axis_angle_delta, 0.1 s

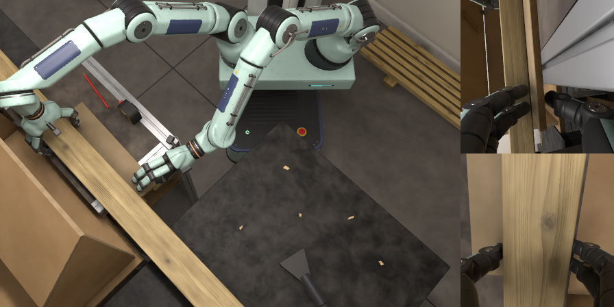R 473 -745 970, 0 0 -100, 71 -71 0, 92, tips 0 -59 177, 15 56 178, -15 56 178. L 618 -481 932, 50 -84 -20, -13 16 -98, 23, tips 0 23 177, 15 -22 178, -15 -22 178. Camera 961 -200 2164, -34 -1 -94, 0 100 -1

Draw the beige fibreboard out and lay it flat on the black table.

right position: 0.0 0.1 -0.1; rotation: 0.97 0.16 0.17 0.1; gripper: 7.6; thumb: 0.0 1.3 0.0; index: 0.0 -1.2 -0.1; middle: 0.0 -1.2 -0.1
left position: 0.3 -0.3 0.0; rotation: -0.76 -0.58 0.29 0.1; gripper: 1.3; thumb: 0.0 -0.6 0.0; index: 0.0 0.6 0.0; middle: 0.0 0.6 0.0
